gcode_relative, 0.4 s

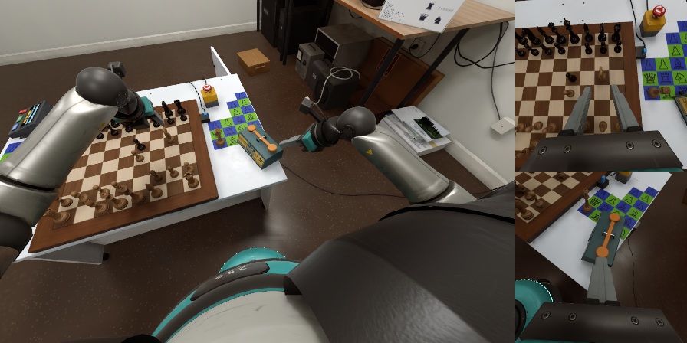R 390 -215 125, 56 34 -75, 53 -85 0, 0. L 556 157 173, 56 4 -83, 7 -100 0, 38. Camera 75 -22 546, 50 -16 -85, -32 -95 0

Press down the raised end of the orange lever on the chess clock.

T1 G91 G1 X27.2 Y14.5 Z-16.3 A0.0 B0.0 C0.0 S0.4
